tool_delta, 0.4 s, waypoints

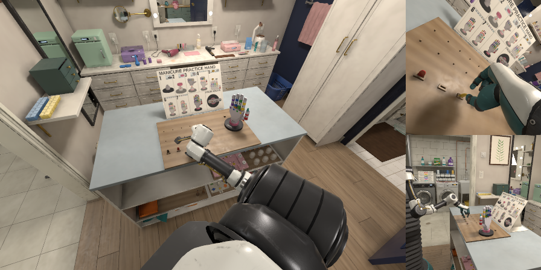R -19 615 542, 7 98 17, -23 -15 96, 5, tips 16 33 124, 15 62 125, 7 43 74, -10 41 66, -22 39 60. Base. Head -48 46. Camera 677, 1 73 69, 100 -1 0

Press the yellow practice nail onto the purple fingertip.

R501498518500500500501t500500500i500500500m500500500r500500500l500500500 E501500
